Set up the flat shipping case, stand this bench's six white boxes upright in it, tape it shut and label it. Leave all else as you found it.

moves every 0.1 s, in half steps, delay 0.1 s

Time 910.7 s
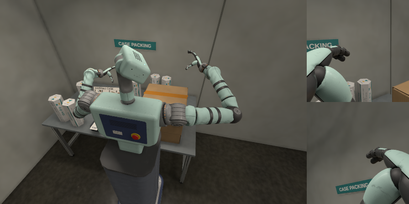C540 R556601483406515531520450584081t512469589i518610590m503610591e604634383 L430637506586551496470543415081t513531589i518390590m503389591e370677439

L530414517497510464500e538492550
L531414515497508464500e539492548
L531414515497508462500
R499496496 L529420513498508466500
L515450505500504480500
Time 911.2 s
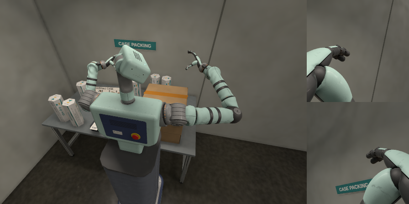C540 R556601483406515531520450584081t512469589i518610590m503610591e604634383 L439613510597520486478550416081t513531589i518390590m503389591e380674452

L504482499501502492500
hold
hold
hold
hold
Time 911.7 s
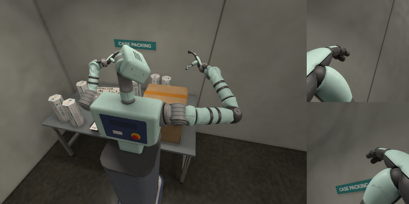C540 R556601483406515531520450584081t512469589i518610590m503610591e604634383 L440611510598516485479550416081t513531589i518390590m503389591e382674453

R498496498 L498500498
R496496499 L497502496
R496496499 L497500496
hold
hold
R498498498
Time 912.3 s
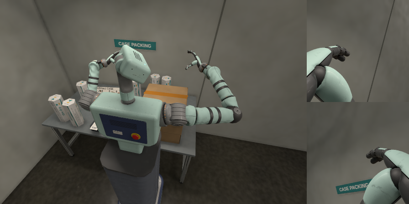C540 R555601483406515531520450584081t512469589i518610590m503610591e604634384 L440612510598516485479550416081t513531589i518390590m503389591e382674453

B497493501
B492480503
B487467505
B483457506
B481451507
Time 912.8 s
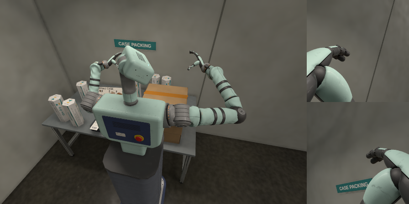C540 R564601477406516530519450585081t512469589i518610590m503610591e615634376 L448612503598516486480550416081t513531589i518390590m503389591e392674443

B481450507
B482455506
R487496508500500500500 B485464505
R478496510 B491477503
hold
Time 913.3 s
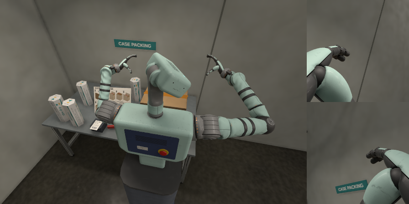C540 R585601463405514528518450585081t512469589i518610590m503610591e634634368 L469611486598517489481551416081t513531589i518390590m503389591e410674428

hold
hold
hold
hold
hold
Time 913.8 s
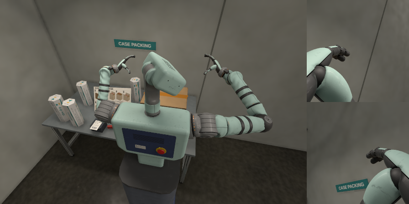C540 R581601466405515528517450585081t512469589i518610590m503610591e634634367 L465612489598516488482550416081t513531589i518390590m503389591e410674428

hold
hold
hold
hold
R494498499
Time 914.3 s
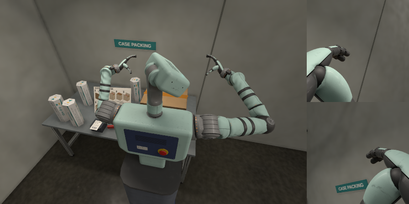C540 R583601465405515528517450585081t512469589i518610590m503610591e634634367 L467612488598516488482550416081t513531589i518390590m503389591e410674428

R499506496e497524507 L499506496e480500493
R501518494e494552513 L501518494e463506489
R501532496e493568516 L501532496e462516491
R500544498e491576516 L500544498e466526490
R498550500e490578514 L498548500e474532491
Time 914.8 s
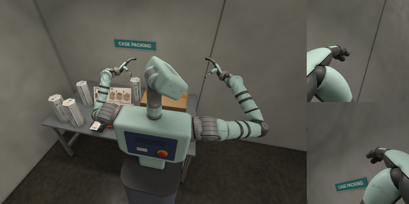C540 R583609465405515528518450585081t512469589i518610590m503610591e633648369 L467619488598516488482550416081t513531589i518390590m503389591e403677426

R498542500e494566511 L496542501e481532495
R498536498e496556509 L498536498e484532499
R497534496e498552509 L499534496e486532501
R499538496e496556509 L499538496e486534499
R499536496e496554511 L499538496500500500500e488534500
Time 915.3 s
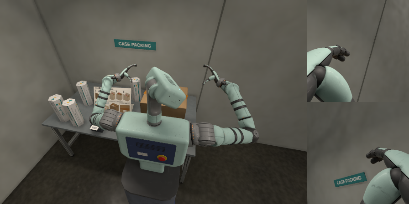C540 R583622465405515528518450585081t512469589i518610590m503610591e631665372 L466632488598516489482550416081t513531589i518390590m503389591e398687424

R500536498e496554511 L500536498e488532502
R498538498e496556511 L500536498e488532500
R498534498e498552511 L498536498e488532500
R499530496e498550511 L497532496e486530503
R499522494e500546512 L499522494e485524507
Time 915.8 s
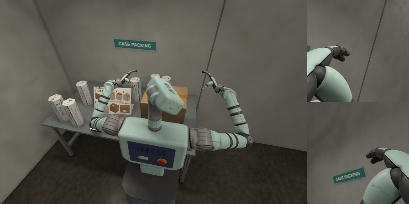C540 R583632465405515528518450585081t512469589i518610590m503610591e631680374 L466643488598517489482550415081t513531589i518390590m503389591e394696424

R499510494e498530513 L499508494e489510504
R499498496e497512507 Le494500501
Re496502503 L499496496
hold
hold
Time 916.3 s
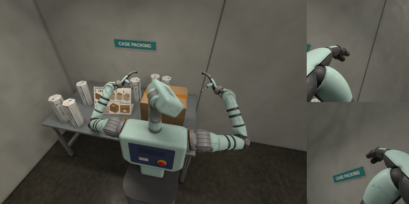C540 R583633465405515528518450585081t512469589i518610590m503610591e631683375 L466644488598516488482550416081t513531589i518390590m503389591e392696425

R498508498 L500506500502500500500
R494542501507504495500 L502536502509496502500
R493580503514506489500 L506570501517494503500
R491598504516506489500 L508582499519494505500
R491600504516508487500 L508584501519492505500
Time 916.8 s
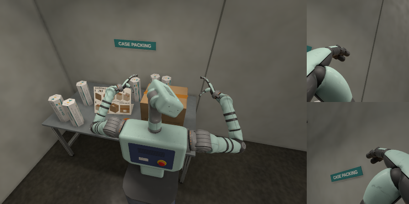C540 R581649466407518533518442579081t512469589i518610590m503610591e625697374 L468657489598519494484558421081t513531589i518390590m503389591e398707420

R491600504516508487500 L508586501521492504500
R489598504516506487500 L508584501521494504500
R489600504516506487500 L506584501519494505500
R489600504516508487500 L506584501520492507500
R491598504516508487500 L506584501520492507500
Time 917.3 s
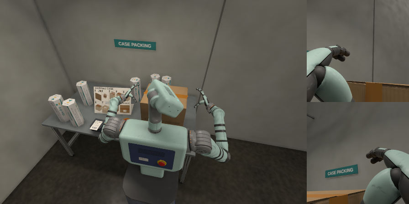C540 R579677468413522544515428568081t512469589i518610590m503610591e606718370 L470681490597523506487573433081t513531589i518390590m503389591e413723410

R491596504516506487500 L508584501519494505500
R489598504516506489500 L508584501519494505500
R491592504514508489500 L506580501519492505500
R494556501509504492500 L504548499
hold
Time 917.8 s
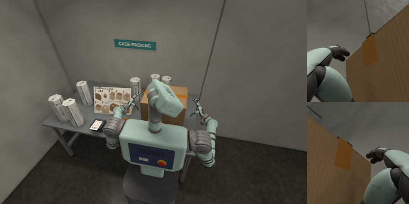C540 R577701469418524552512418556081t512469589i518610590m503610591e589728369 L472702491596524516488582444081t513531589i518390590m503389591e425730403

R500500498500500498500 L500500498500500502500
hold
hold
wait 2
R502496498 L500496498
L502496498
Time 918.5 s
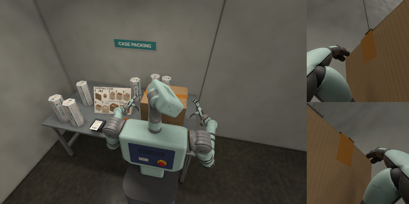C540 R577701469418524552511418556081t512469589i518610590m503610591e589728369 L472702491596525516488582444081t513531589i518390590m503389591e425730403

R502498498
hold
hold
hold
R485530509504500499500 L513528506504500499500
R473562521510500498500 L527560513510500498500
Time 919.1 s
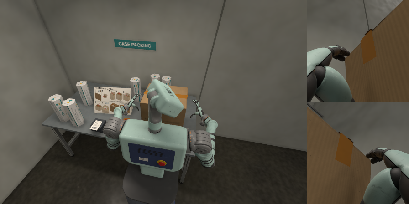C540 R577702470418524552511418556081t512469589i518610590m503610591e587729370 L472703491596525516488582445081t513531589i518390590m503389591e427730403

R471572528512500498500 L532572517512500498500e531504513
R473568527510500498500 L531566515510500498500
R473542517 L527540505
R475512507502502498500 L524514498502500502500
R478500500 L521500492
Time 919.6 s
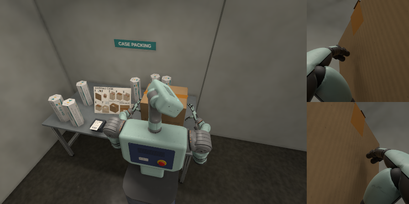C540 R569718476418521554510414549081t512469589i518610590m503610591e577731376 L481718494596522517489587451081t513531589i518390590m503389591e435731405

R482494499498500500500 L519492492498500500500
R486474503489496504500i501499500 L512476498488502500500e502500502
R491456506479494506500 L509458502478506502500e487496508
R495456507471492509500t502500500i504497502 L509456504470508504500t502500501
R495464507468492512500t503500500m502500501 L509462504466508502500i504502502
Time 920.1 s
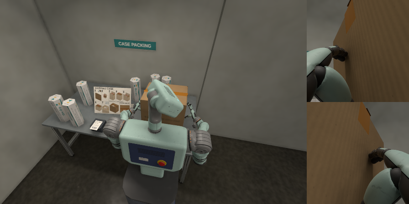C540 R567713477417523550513420559081t511469589i515612587m502611590e582730374 L483713495596524512488580442081t511531588i515388588m503389591e432730406

R495472507468492512500i505496503m502499501 L507472505464508501500t503500501i504503502
R495480507468490512500t504500500 L507478505464508501500i505503502
R493486507468492512500i505496504 L507486505464506501500i505503502
R493492507466492514500t503500501i505495504 L507492505465506500500t504500500
R493498507466492514500t503500501m501498502 L507498505465506498500i505503503
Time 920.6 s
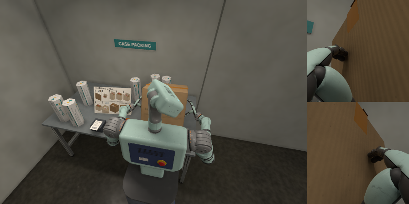C540 R567708479410525537518445581081t512469588i517612588m504612590e594725375 L484708496597526497483555419081t511531589i516389588m503389590e421726411

R493506507466494514500i504495504 L507504505463504499500t505500500i505504503
R495512505466494514500i503495504 L507510505463504499500
R495514505468494514500t504500500i503495504m499497502 L509514502463504499500i504504503
R493514505468494514500i502495504 L509516502463502499500t504499501
R493516503466494516500i502495504m499497502 L507516503463502499500i502504503
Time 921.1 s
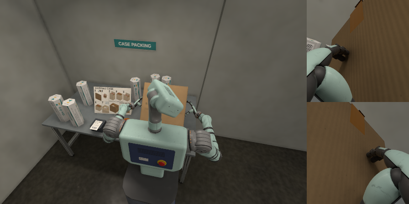C540 R568712481406520526521476595081t513469589i519611589m504612590e603719376 L484712498597521486481524405081t513532588i519389589m503389590e414721414

R493518503466496516500 L507516503463502499500i502504504
R493516503466498514500m499496503 L506514501463500499500t502499502i501504504
R492512501466498516500 L506512501463500499500
R492510501466498516500t501501501i502495503m500496503 L506510501463500499500t501499502i500504503
R492508501466498516500 L508510499463498499500
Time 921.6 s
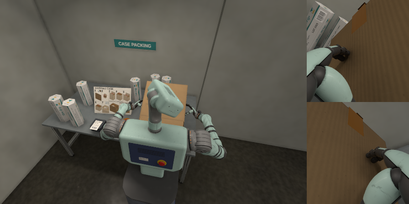C540 R568717482403511521522510597081t514469589i519610590m503612590e609714378 L484717500597513479480490403081t514532589i519390590m503389590e409716418

R492508501466498516500i501495503 L508510499463498499500
R492508499466500516500m500495503 L506508499463496499500m500501501
R492506499466500516500m501494503 L506508497463496499500t501499501i500503502
R491506498466500516500i500497502m501494504 L506510497463496499500i500503502
R491506498466502516500t501500501 L506508497463494499500m501502501
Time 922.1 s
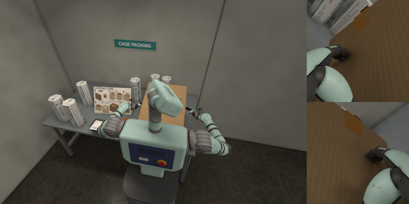C540 R568720483402503520519543588081t514469589i519609591m503612590e615707380 L484720500598503479482457411081t513531589i519390591m503388590e404711422

R491508498466504516500i499498501m501493504 L505508495463494499500i500503501
R491506496466504516500 L505508495464494501500
R491506496466504516500t500500499m501492504 L505508495464492501500i499502501
R491506496466504516500t499500499i499500500 L505508493464492501500m501503502
R493508495466506516500m501491505 L505508493464492501500t500499501i499500500
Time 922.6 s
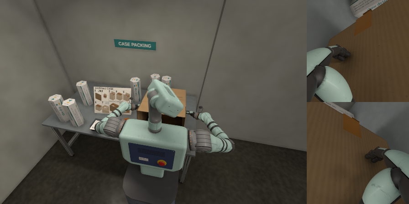C540 R568724483404496526516572568081t513469589i519608591m503613589e619701382 L484724500599496485487429431081t514531589i518392591m503388590e401706425

R493506495468506514500i499501500m501490505 L505508493464492501500
R493506493468506514500t501500500i499501499 L502508491464492503500i499499500
R493506493466506514500i500502499m501489506 L502508491464490503500i500498499m500504503
R493506493466508514500m501489506 L503506493464490503500t500499501m499504503
R493504493466508514500 L502506491464490503500m499505503
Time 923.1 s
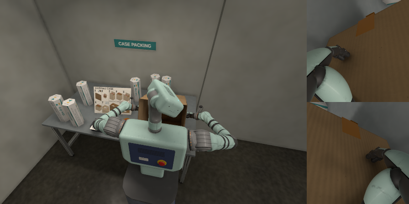C540 R568727482407495535510591541081t513469589i518609590m504612590e623695385 L484727499600494495493410458081t514531589i518391591m505387589e398700429

R492504491466508512500 L502506489462490505500t499500500m499506503
R492502491466510512500m499489505 L502506489462490505500m498506504
R493502493466510512500t499500500m498489505 L502504491464490505500m498506504
R492502491466510512500 L502504489464490505500m498507504
R492504491465510511500m497490505 L504506489464490505500
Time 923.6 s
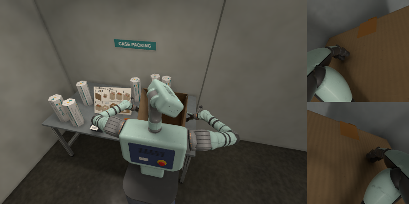C540 R568730480411500545504600508081t513469589i518610590m505610591e625688388 L483730498600500506501400491081t513531589i518390590m504387590e397693433

R492506491465510511500m497491505 L504508489464490505500
R492512491465510511500 L502512489465490507500m498508505
R492516491465510509500m497491505 L504516487465490507500
R492520491465510509500m497492505 L504520487465488507500
R492524491465510509500m496492504 L502524489465488507500m498509505
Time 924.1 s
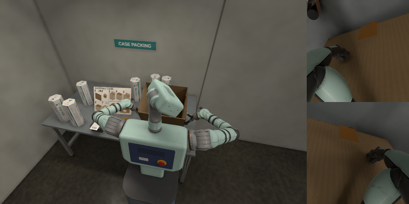C540 R568736478415511552497597474081t513469589i518610590m505610591e624685393 L482736496598511514508403524081t513531589i518390590m504388590e398689437

R492526491467510506500 L502526489467490508500
R493528493471510505500m496492504 L504528489471490507500
R493528493481508506500 L504528491480492504500m496508504
R499520496491506504500m496494503 L499522496490496500500
R535508491m495494503 L465510507
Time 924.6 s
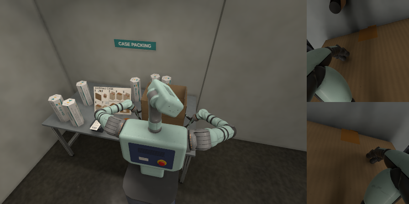C540 R568745476418522553492587452081t513469589i518610590m504609592e621686397 L481745494596523517513413547081t513531589i518390590m505390591e402690440

R568498485499502504500 L431498513m496506503
R554494486m501504498 L445494508m500497499
Rm503506497 Lm502493497
Rm503506497
Rm502504498 L500496500
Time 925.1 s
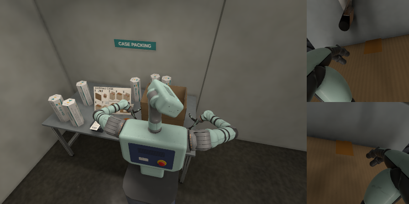C540 R578745474418521554490586451081t513469589i518610590m502608592e623685394 L471745496596522517511413548081t513531589i518390590m502392593e399689438

Lm501499499
hold
R501478496507498497500t500505505i500493505m500494505 L497478496508502499500
R503444493523496494500t500510509i500488509m500488509 L495446495522504496500
R502422491533494492500t500511509i500487509m500487509 L493422495531508494500
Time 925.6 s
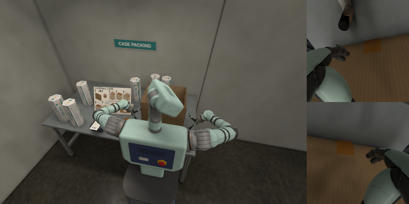C540 R578742474418520554492589455081t513471591i518607592m503608593e626683391 L471742496596521517511411544081t513531589i518390590m504390591e396686436

R504416489533494492500t500509506i500488508m500487508 L493416493535508493500
R504416489533492494500i500488507m500488507 L493416495535508491500
R502416491535492493500t500504502i500489506m500488505 L493416497535508491500
R505418495535492491500t500505503i500488504m500488503 L493416497533508494500
R505416493533492492500t500506504i500488502m500489501 L493416497533508494500
